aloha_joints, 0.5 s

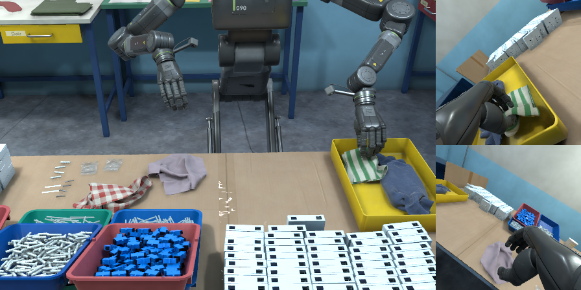R joints 9 50 -12 125 35 -55 33, 465 -248 163, 31 22 -93, 93 12 34, 44, tips 14 18 124, 21 76 125, 4 76 125, -13 77 121, -28 79 109. L joints 69 52 -94 89 20 -38 76, 592 284 54, 24 0 -97, -97 1 -24, 14, tips 15 -33 124, 21 -61 125, 4 -62 125, -13 -61 122, -28 -63 109. Torso joints 297. Base. Camera 1726 -180 808, -85 3 -53, 4 100 -1
[1.202, 0.905, -1.647, 1.558, 0.347, -0.659, 1.335, 0.14, 0.015, -0.033, 0.124, 0.021, -0.061, 0.125, 0.004, -0.062, 0.125, -0.013, -0.061, 0.122, -0.028, -0.063, 0.109, 0.155, 0.876, -0.208, 2.182, 0.616, -0.958, 0.581, 0.45, 0.014, 0.018, 0.124, 0.021, 0.076, 0.125, 0.004, 0.076, 0.125, -0.013, 0.077, 0.121, -0.028, 0.079, 0.109, 0.297, 0.000, 0.000, 0.000]

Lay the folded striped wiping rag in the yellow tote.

[1.235, 0.948, -1.640, 1.635, 0.388, -0.701, 1.305, 0.37, 0.015, -0.020, 0.125, 0.021, -0.074, 0.125, 0.004, -0.074, 0.125, -0.013, -0.075, 0.122, -0.028, -0.076, 0.109, 0.155, 0.876, -0.207, 2.183, 0.616, -0.958, 0.582, 0.46, 0.015, 0.018, 0.124, 0.021, 0.077, 0.125, 0.004, 0.077, 0.125, -0.013, 0.077, 0.121, -0.028, 0.079, 0.109, 0.297, 0.000, 0.000, 0.000]
